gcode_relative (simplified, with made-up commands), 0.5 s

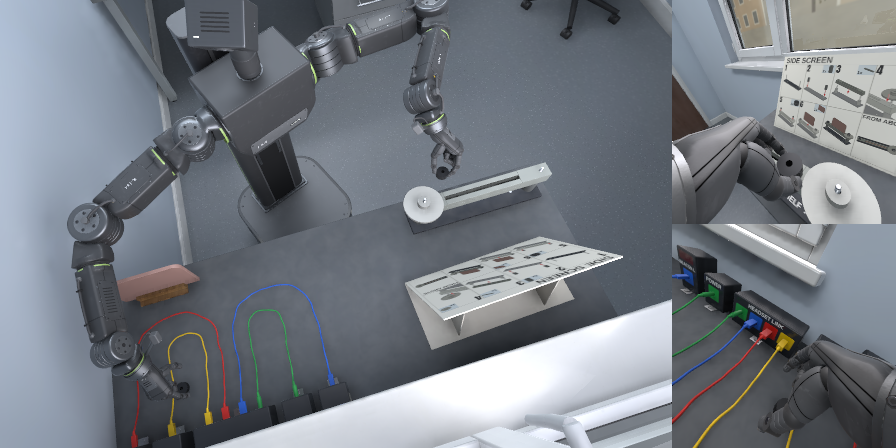R 489 -598 70, 8 29 -96, 97 -25 0, 42, tips 13 2 105, 13 76 106, 6 37 62, -8 34 56, -18 33 50. L 519 248 206, 30 -42 -86, -81 -58 0, 16, tips 13 -19 104, 12 -56 105, 6 -38 53, -8 -36 47, -18 -35 43. Base. Camera 784 -251 1135, -33 19 -92, 62 78 -6

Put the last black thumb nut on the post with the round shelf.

T1 G91 G1 X-2.4 Y-30.0 Z-11.7 A-2.1 B0.7 C0.3 S42.1
T2 G91 G1 X0.1 Y-0.3 Z0.0 A0.0 B0.0 C0.0 S0.6
